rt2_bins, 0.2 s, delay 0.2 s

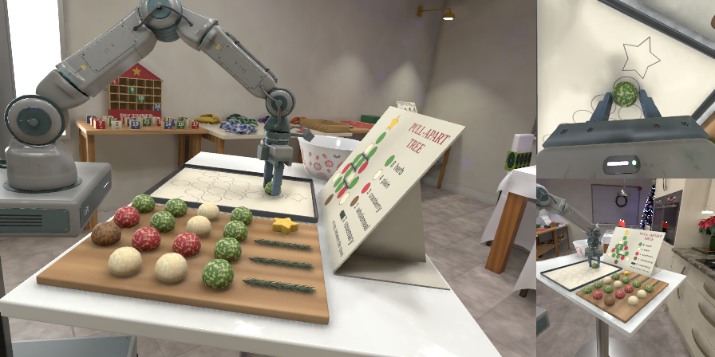R 626 -57 24, 0 -1 -100, 18 -98 0, 48. Base. Camera 412 -912 303, 22 93 -28, 97 -20 10

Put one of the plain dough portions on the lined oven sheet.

0 125 123 149 128 128 128 143 128 128 128
